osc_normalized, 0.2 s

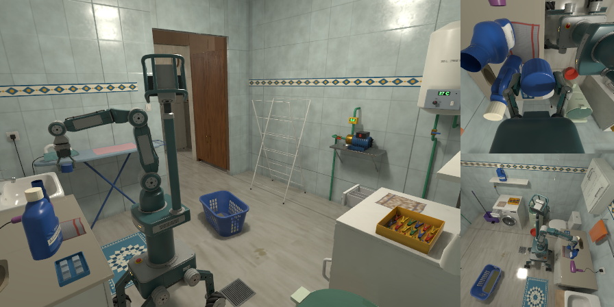R 394 -79 1151, 0 -1 -100, -100 -1 0, 50. Base. Camera 516 1332 1553, -61 -74 -29, -76 65 -2

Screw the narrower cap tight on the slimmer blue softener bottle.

[0.256, 0.038, 0.054, 0.002, -0.002, 0.553, -0.14, 0.000, 0.000, 0.000]
